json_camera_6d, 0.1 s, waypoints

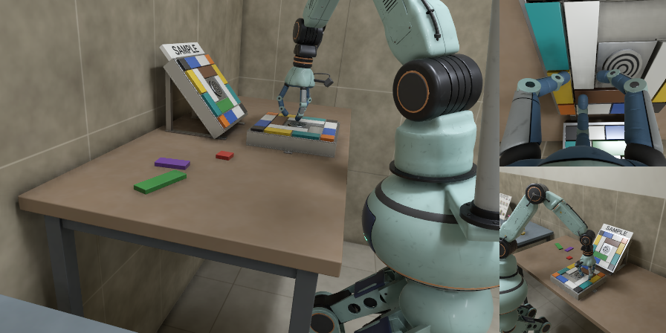R 145 -171 1205, -11 92 36, -72 17 -67, 44, tips 0 -30 147, 28 16 147, -23 14 145. Base. Camera 328, 6 -93 -36
{"arm": {"position": [0.145, -0.171, 1.205], "rotation": [0.682, 0.340, -0.648, -0.722, 0.175, -0.669], "gripper": 0.044, "thumb": [0.000, -0.030, 0.147], "index": [0.028, 0.016, 0.147], "middle": [-0.023, 0.014, 0.145]}, "base": [0.000, 0.000, 0.000]}

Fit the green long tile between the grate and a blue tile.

{"arm": {"position": [0.146, -0.175, 1.204], "rotation": [0.682, 0.340, -0.648, -0.723, 0.175, -0.669], "gripper": 0.046, "thumb": [0.000, -0.031, 0.147], "index": [0.027, 0.016, 0.147], "middle": [-0.027, 0.016, 0.146]}, "base": [0.000, 0.000, 0.000]}
